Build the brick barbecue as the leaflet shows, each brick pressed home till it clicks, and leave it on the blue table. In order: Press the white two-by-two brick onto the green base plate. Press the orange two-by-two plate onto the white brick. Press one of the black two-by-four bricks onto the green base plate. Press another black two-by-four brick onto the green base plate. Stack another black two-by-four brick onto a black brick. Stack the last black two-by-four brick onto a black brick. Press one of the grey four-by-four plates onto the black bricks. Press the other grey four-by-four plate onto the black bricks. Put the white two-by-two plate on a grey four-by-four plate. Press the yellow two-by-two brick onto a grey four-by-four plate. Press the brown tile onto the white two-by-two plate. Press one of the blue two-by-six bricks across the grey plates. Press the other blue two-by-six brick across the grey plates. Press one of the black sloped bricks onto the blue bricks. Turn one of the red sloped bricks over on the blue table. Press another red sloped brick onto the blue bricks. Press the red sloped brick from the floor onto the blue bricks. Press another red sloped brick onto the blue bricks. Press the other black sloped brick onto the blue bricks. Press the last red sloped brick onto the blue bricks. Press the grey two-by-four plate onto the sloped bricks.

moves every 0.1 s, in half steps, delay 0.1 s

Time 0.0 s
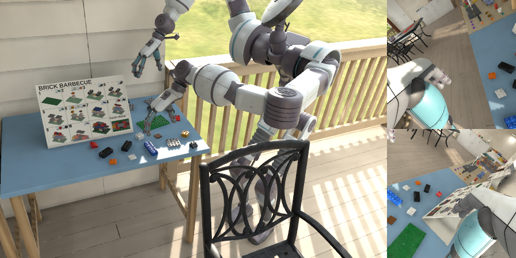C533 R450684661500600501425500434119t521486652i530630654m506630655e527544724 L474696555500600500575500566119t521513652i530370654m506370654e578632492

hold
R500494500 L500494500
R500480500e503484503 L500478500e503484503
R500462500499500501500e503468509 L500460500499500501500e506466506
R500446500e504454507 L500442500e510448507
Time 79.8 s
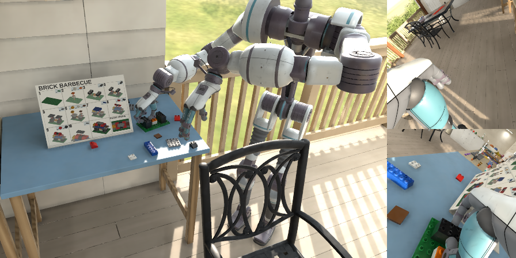C533 R447747637497600498420497440013t524534633i527580635m509555579e538686746 L508667514500600500554500584119t521513652i530370654m506370654e630598494

hold
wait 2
R500500500t501511496i502486494
Rt500505498i500493498
Rt500499500i500499500
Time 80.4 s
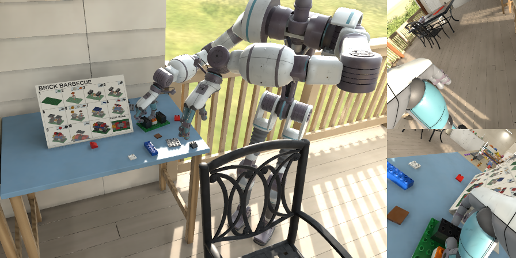C533 R448747637497600498420496440013t524534633i527580635m509555579e538686746 L508667514500600500554500584119t521513652i530370654m506370654e630598494

R500498500i500501500
R500496500t500499500
R500490500t500499500i500501500
R501464499t500498500i500502500
R507440493500502500500t500494501i499506499m500500502
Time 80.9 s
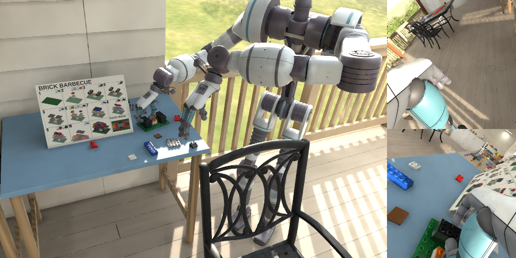C533 R448746637497600498420496440016t524532634i526582636m509555579e538685746 L508667514500600500554500584119t521513652i530370654m506370654e630598494

R532444472499508499500t500491501i499509499m500499507
R559466449496514496500t497490506i498510503m500500507
R576488432492518494500t496491511i497510509m500500508
R583500425492518494500t496494510i498505508m500500507
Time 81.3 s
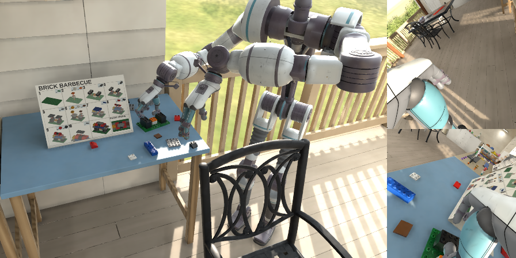C533 R454736632498600497417496444029t523523636i525591636m509555585e539688745 L508666515500600500554500584119t521513652i530370654m506370654e630598495

R586514425493518493500t500497505i498503506m500499506
R586520425493518493500t501500500i499502503e551566437
R585528427492518494500t501500500e559564435
R582530429492518494500t501500500e565560432
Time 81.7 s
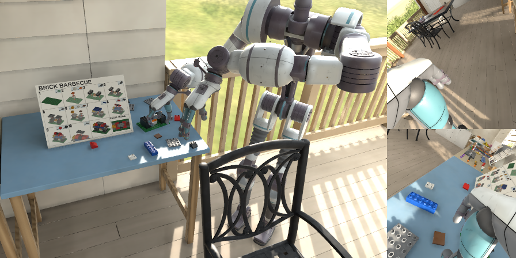C533 R471738617501600491410497456038t521517645i522598646m509554592e549702733 L508667514500600500554500584119t521514652i530370654m506370654e630597495

R572532439493516493500e562552438
R555524450494512494500e550538449
R532516472497508497500e530522471
R512506489
